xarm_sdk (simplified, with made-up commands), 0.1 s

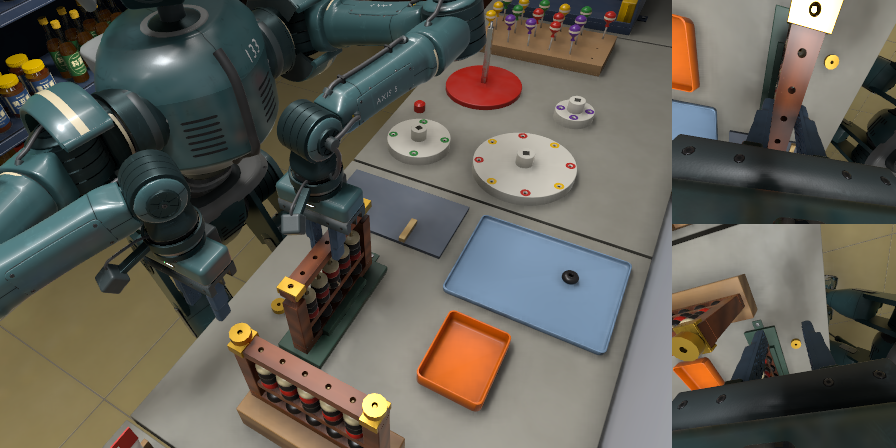R 304 -229 175, 1 0 -100, -98 -17 -1, 42. L 352 -46 157, 0 0 -100, -98 -18 0, 25. Base. Camera 743 -386 744, -51 47 -72, 74 67 -8
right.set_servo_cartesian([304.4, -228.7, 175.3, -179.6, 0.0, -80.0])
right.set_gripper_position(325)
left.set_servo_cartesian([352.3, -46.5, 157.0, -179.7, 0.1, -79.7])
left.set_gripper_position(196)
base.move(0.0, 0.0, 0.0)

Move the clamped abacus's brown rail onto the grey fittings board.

left.set_servo_cartesian([352.3, -46.5, 181.0, -179.8, 0.1, -79.6])
left.set_gripper_position(93)
